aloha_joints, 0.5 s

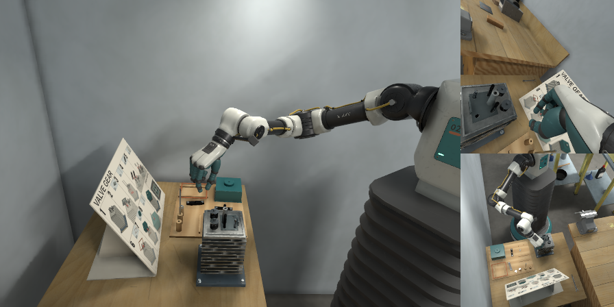R joints 4 60 106 59 -58 5, 486 -445 230, 11 3 -99, 98 17 11, 5, tips 15 32 125, 16 61 125, 6 44 74, -10 40 66, -21 39 59. Torso joints 401. Base. Camera 851 187 698, -52 -73 -43, -83 55 8
[0.073, 1.053, 1.858, 1.026, -1.013, 0.096, 0.05, 0.015, 0.032, 0.125, 0.016, 0.061, 0.125, 0.006, 0.044, 0.074, -0.010, 0.040, 0.066, -0.021, 0.039, 0.059, 0.401, 0.000, 0.000, 0.000]

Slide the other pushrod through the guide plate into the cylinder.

[0.075, 1.049, 1.862, 1.020, -1.018, 0.098, 0.05, 0.015, 0.032, 0.125, 0.016, 0.061, 0.126, 0.006, 0.044, 0.074, -0.010, 0.040, 0.066, -0.021, 0.039, 0.059, 0.401, -0.003, -0.042, 0.000]
